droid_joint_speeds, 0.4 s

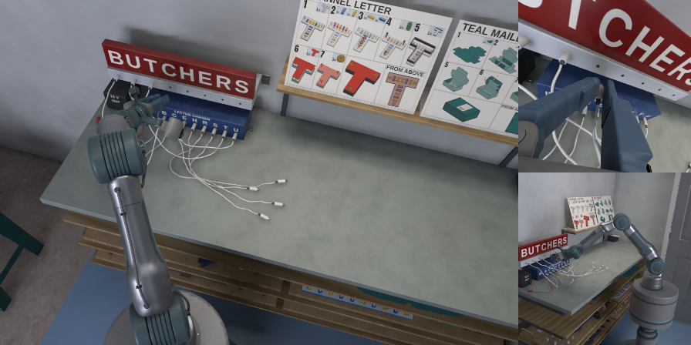R joints -26 38 96 74 -42 120, 772 186 177, 88 -29 -38, -24 -95 18, 10. Torso joints 104. Base. Camera -221 -194 1255, 57 1 -82, 12 -99 7

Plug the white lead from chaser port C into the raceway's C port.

[0.05, 0.08, -0.15, -0.07, 0.10, -0.04, 1.00, 0.000, 0.000, 0.000, 0.000]
